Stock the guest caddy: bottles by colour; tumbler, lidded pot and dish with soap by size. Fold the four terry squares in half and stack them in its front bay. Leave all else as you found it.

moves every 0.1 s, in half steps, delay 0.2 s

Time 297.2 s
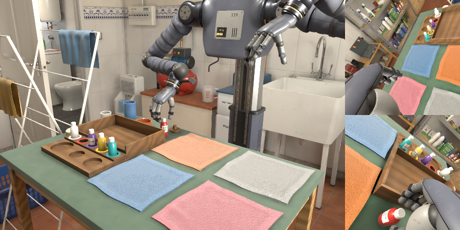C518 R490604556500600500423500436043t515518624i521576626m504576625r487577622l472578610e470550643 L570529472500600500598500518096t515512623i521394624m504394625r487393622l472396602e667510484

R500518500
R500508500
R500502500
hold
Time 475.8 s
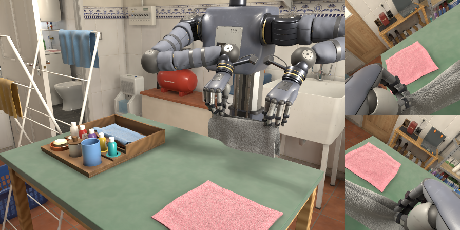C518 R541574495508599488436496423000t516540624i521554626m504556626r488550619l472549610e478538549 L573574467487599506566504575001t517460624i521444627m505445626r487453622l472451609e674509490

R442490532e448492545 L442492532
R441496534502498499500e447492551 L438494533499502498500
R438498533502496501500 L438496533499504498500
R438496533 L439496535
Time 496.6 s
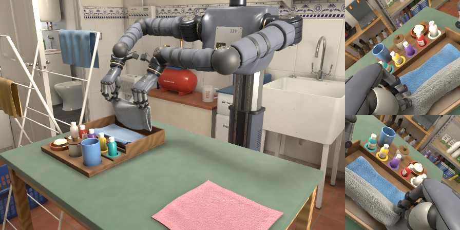C518 R436584571516599502445511417000t511557617i521552626m504568627r488564622l472568609e459509665 L468584542500599515573490567000t518461624i522445627m505447626r487453622l472451609e544531494

R501516502 L502516499e507524504
R498516499501500498500 L499514496501500498500e505518503
R497514495501500498500 L496514493e504510501
R492514492503500497500 L494516491503500497500e504506499
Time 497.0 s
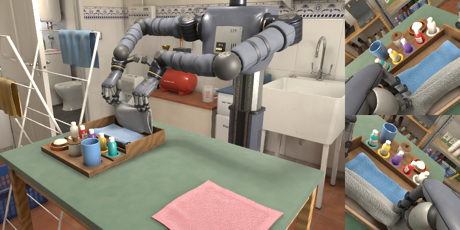C518 R437588572516599503445512417000t511557617i521552626m504568627r488564622l472568609e458509665 L468587543500599516573489567000t518461624i522445627m505447626r487453622l472451609e545536495

R491514490 L493516487
R491516488504500499500 L490516486503500497500
R488516487503500497500 L490516484503500497500
R486516487503500497500 L488516485503500497500
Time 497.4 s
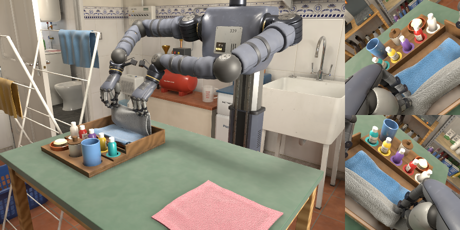C518 R435591570518598505445514417000t511557617i521552626m504568627r488564622l472568609e456511662 L466591541502598518573486567000t518461624i522445627m505447626r487453622l472451609e545538495

R488516485503500497500 L487518483503500497500
R486518485503500497500 L485518483505500497500
R486518485503500497500 L485518481505500497500
R486518485505500497500 L485518481503500497500
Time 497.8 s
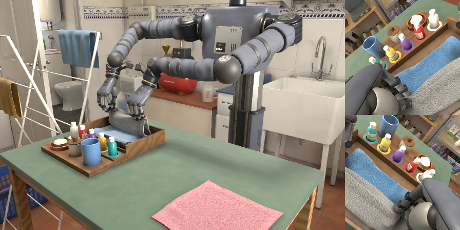C518 R433594567520598508446518418000t511557617i521552625m504568627r488564622l472568609e453514657 L464594538505598521573483567000t518461624i522445627m505447626r487453622l472451609e546539496

R486518485505500497500 L485518481503500497500
R485520483505500497500 L485520481505500497500
R485520483505500497500 L486520479505500495500
R486520485505500497500e486506469 L486520479505500495500
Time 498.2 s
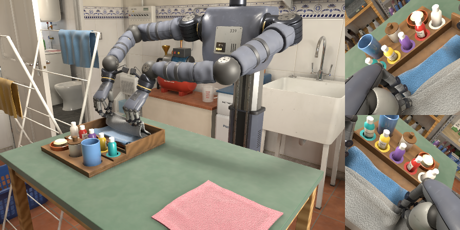C518 R429599564523597511446523419000t511557617i521551625m504568627r488564622l472568609e450518652 L460599534508597524572478566000t518461624i522445627m505447626r487453622l472451609e545540497

R488518485505500497500e489508472 L485518481505500497500
R486516485503500497500e488510470 L485518481505500497500
R488518487505500495500e491512473 L487516481505500497500
R486514485505498497500 L487516481505500497500e490494511
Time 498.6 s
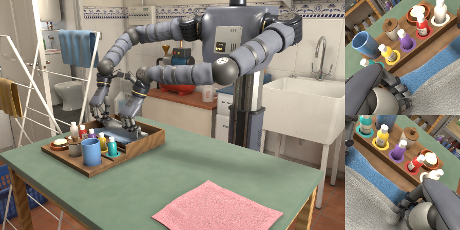C518 R427603560527595515447528420000t511557617i521551625m504568627r488564622l472568609e447520645 L457603530511595528571472565000t518461624i522445627m505447626r487453622l472451609e544541500

R488516487503500497500 L485516483503500497500e488488511
R489514488503500497500 L487514483503500497500
R491512490503500497500 L490510484503500497500
R491510490503500497500 L490508486503500497500
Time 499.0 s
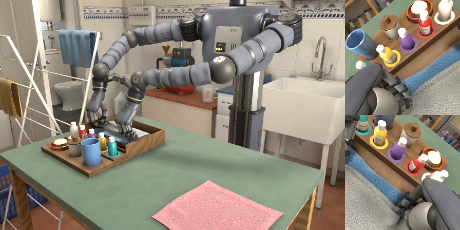C518 R424607557529594518448532421000t511557617i521551625m504568627r488564622l472568609e445523639 L454607526514594532571468563000t518461624i522445627m505447626r487453622l472451609e542541503

R492510492503500497500 L491508488503500497500
R494508493 L493506489
R495504497502500499500 L496502493
hold
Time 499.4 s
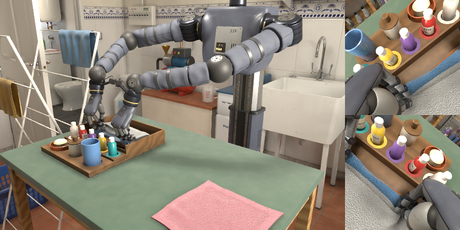C518 R422609555532593521449535422000t511557617i521551625m504568627r488564622l472568609e444525634 L452609524516593534570465562000t518461624i522445627m505447625r487453622l472451609e540540506

R500500500
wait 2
R498500501
R497500497 L499500496
R495498495
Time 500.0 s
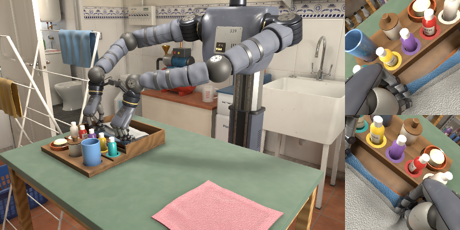C518 R422610555532592521449536422000t511557617i521551625m504568627r488564622l472568609e444526633 L451609523516593534570465562000t518461624i522445627m505447625r487453622l472451609e540540507

R494498493
R494500493 L499498496
hold
R498498499
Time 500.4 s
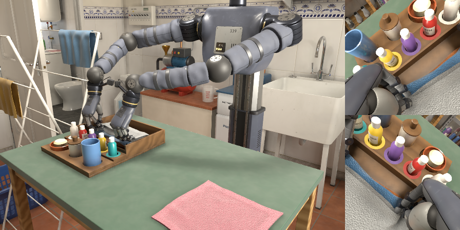C518 R421610553532592521449536422000t511557617i521551625m504568627r488564622l472568609e443526632 L451609523516593534570465562000t518461624i522445627m505447625r487453622l472451609e539540507

hold
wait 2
Lm500492499r501493500l499494500
hold
Lm500492499r501493500l499494500
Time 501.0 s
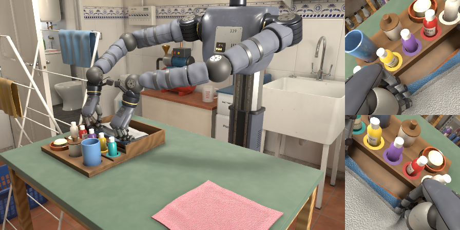C518 R420610553532592521449536422000t511557617i521551625m504568627r488564622l472568609e443526631 L451609523516593534570465562000t518461624i522445627m505447625r487453622l472451609e539540507

Lm500491500r501493500l500492500
Lm500490500r500493499l500491500
Lm499490501r500493499l500490501
Lr500492500l500489500
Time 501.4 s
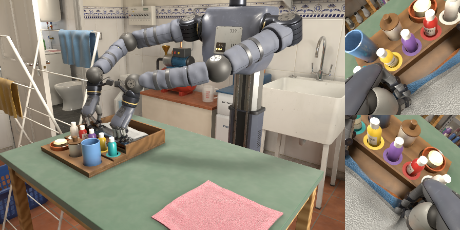C518 R420610553532592521449536422000t511557617i521551625m504568627r488564622l472568609e443526631 L451609523516593534570465563004t518458624i523444627m505435625r488443622l471442609e539540507

Lr500490501l501489500
R500500500 Lr499490501l502491499
hold
hold
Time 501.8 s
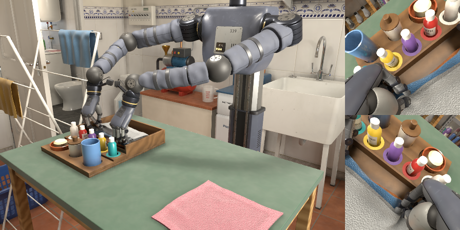C518 R420610553532592521449536422000t511557617i521551625m504568627r488564622l472568609e443526631 L451609523516593534570465563007t517457623i523443627m504427625r488433622l471428610e539540507

Lr500498500
Rt507505497i498488494m500490498r500495500l500493500 Lt501479489i497519492m500509500r500508500l500509500
Rt504464508i500519501m500498498r500503500l500502500 L499500498t498520501i498491497m500504500r500504500l500504500
R499500498t506458508i500522499m500500498r500505500l500505500 Lt497524501i497483497
R497500497t509453506i500524499m500501497 Lt498526501i497481496e498492499
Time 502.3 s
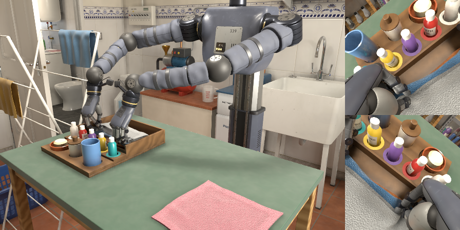C518 R420610553532592521449536422000t511556617i521551625m504567627r488563622l472566610e443526631 L451609523516593534570465563007t517457623i523443627m504429626r487429622l473427609e539540507

R498498494t503485501i500509499m500503500 Lt499511500i499490499
R499498496t499504500i500499501r500501500 Lt501498500i501501501
Rt497512500i500495502 Lt501494501i501506502e495488497
Ri500496501 Lt501495501e493480496
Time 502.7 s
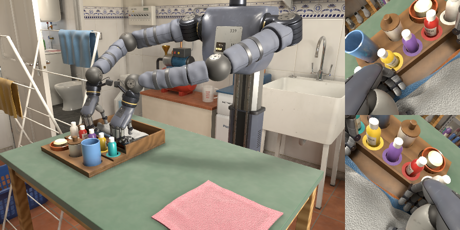C518 R420610552532592521449536422042t518513625i521573624m504567624r487568622l472571610e443526630 L451609522516593534570465563038t514482624i520426623m504431626r487432622l473429609e539539507

R499498498 L499500498t500497500
R497498497 L498500499e494488502
R497498497t500501500 L497498497e494488502
R497498497499500502500
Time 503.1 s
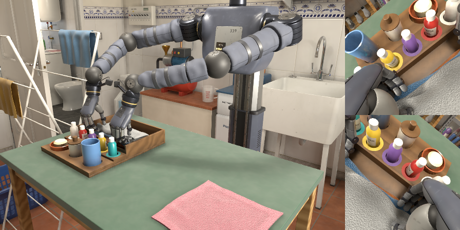C518 R420610552532592521449536422029t515524625i521569626m504568625r487568622l472571610e443526630 L451609522516593534570465563030t515476625i521431625m504431626r487432622l473429609e538537507

R497498497 L499498496
R499498496 L499498498499500502500
R499496496498500501500 L498498499e502506499
R497496497 L499498496498500501500e503510503
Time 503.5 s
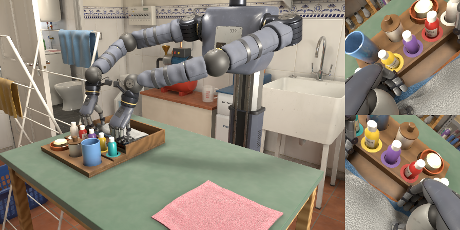C518 R419609551531593521449535422028t515525625i521568626m504568625r487568622l472571610e443527630 L450609521516593534570465563028t515475624i521432625m504431626r487432622l473429609e537535507

R497498497499500502500 L499498498498500501500e502508501
R499498496 L498498499e502506501
R499498498 L498498499499500502500e502506499
R498496499498500501500 L499498498
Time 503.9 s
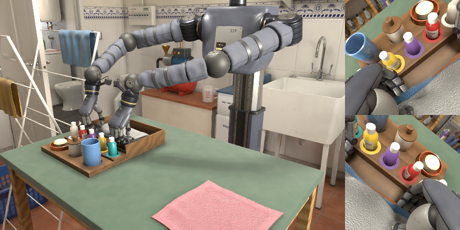C518 R418609550530593520448533421028t515525625i521568626m504568625r487568622l472571610e443526630 L450609521515593533570467563028t515475624i521432625m504431626r487432622l473429609e538536507

hold
hold
hold
R500496500 L500494500498500501500
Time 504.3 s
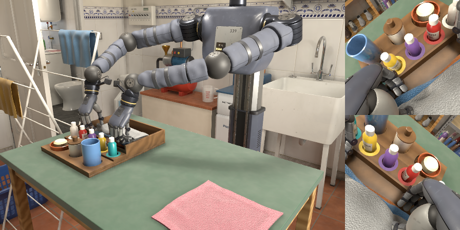C518 R418608550530594519448532421028t515525625i521568626m504568625r487568622l472571610e443526630 L449608521514594532571468563028t515475624i521432625m504431626r487432622l473429609e538537507

R500490500499500502500 L500488500
R502482499495500505500 L502482499495500503500
R502474499493500506500 L502476501493500506500
R502470499493500506500 L503470503493500506500
R502466499491500506500 L503466503492500508500
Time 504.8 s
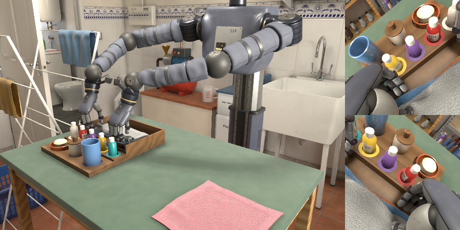C518 R417606550528594517447530420028t515525625i521568626m504568625r487568622l472571610e443526631 L449606521513595530571470564028t515475624i521432625m504431626r487432622l473429609e539536505

R502460501490498509500 L507462504490500509500
R503454505488500511500 L508454508488500511500e510496477
R506450507487500512500 L509450512487500512500
R508450506485500512500 L511450512487500512500
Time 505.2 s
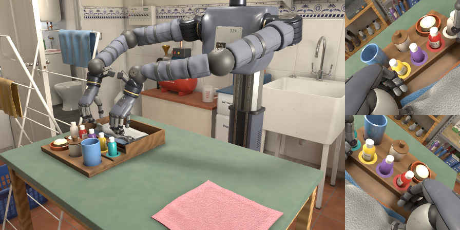C518 R418599550523597511446522418028t515525625i521568626m504568625r487568622l472571610e444523637 L450599521507597524572479566028t515475624i521432625m504431626r487432622l473429609e541533500

R505460505488500509500 L508460508490500509500
R503476503493500504500 L504476507493500506500
R500490500 L501490502
R500498500500500500500
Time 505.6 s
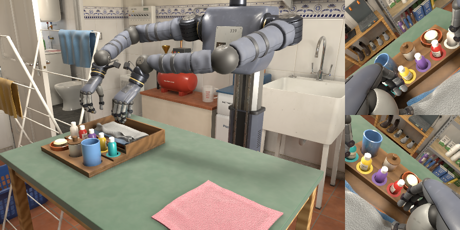C518 R418589551514599501445508417028t515525625i521568626m504568625r487568622l472571610e447518645 L452589523499599514574492567028t515475624i521432625m504431626r487432622l473429609e543530495

hold
L502500499
R502500501 L502500501
R505508505503500497500 L505506505503500497500
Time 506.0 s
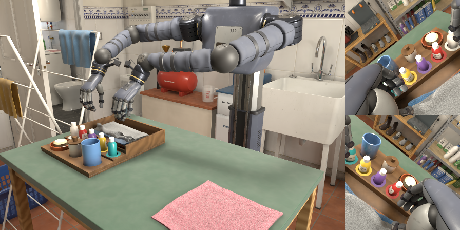C518 R418587551513599500445507417028t515525625i521568626m504568625r487568622l472571610e447518646 L452587523498599513574493567028t515475624i521432625m504431626r487432622l473429609e543530495

R509516512507500494500 L509514510507500494500
R515526519512500491500 L515526517512500489500
R521536526517500485500 L518536522517500485500
R525540526517500485500 L521538524519500485500
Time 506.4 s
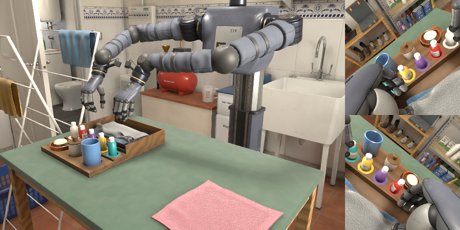C518 R420589552515599502445510417028t515525625i521568626m504568625r487568622l472571610e447518646 L453589525500599515573490567028t515475624i521432625m504431626r487432622l473429609e543531495

R524538527517500485500 L521538524517500485500
R520536522515500488500e495502487 L518536520513500488500
R514534515512500491500 L514534513510500491500
R506530509507500494500 L508530506507500494500e500510506
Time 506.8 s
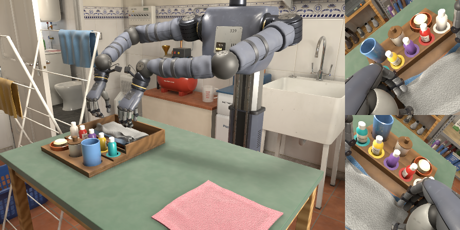C518 R425597559526595515447527420028t515525625i521568626m504568625r487568622l472571610e447520645 L457597530511595528571473565028t515475624i521432625m504431626r487432622l473429609e543536497

R505528505505500495500 L502526501505500497500
R499520498 L497518497503500497500
R494512493 L494512491
R491506488 L491506488
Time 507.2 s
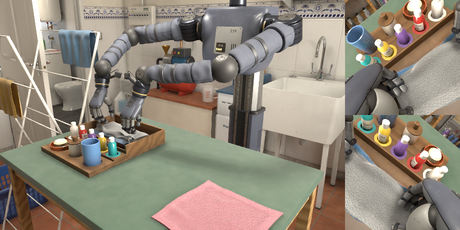C518 R427604561532593521449535422028t515525625i521568626m504568625r487568622l472571610e446521642 L459604532515593534570466563028t515475624i521432625m504431626r487432622l473429609e543539499

R490502486 L489502488
R490500486 L488500487
R488500487 L488498487
R488500487 L490500486
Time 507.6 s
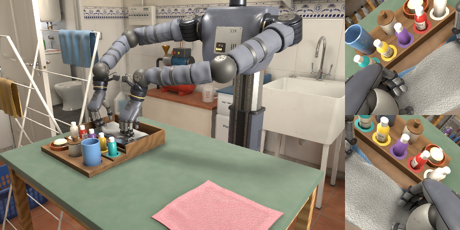C518 R425606559532592521449535422028t515525625i521568626m504568625r487568622l472571610e445523639 L457606530516593534569465563028t515475624i521432625m504431626r487432622l473429609e542540501

R488500487 L490500486
R491502488 L491502488
R491504490 L491502490
R491504490 L491502490
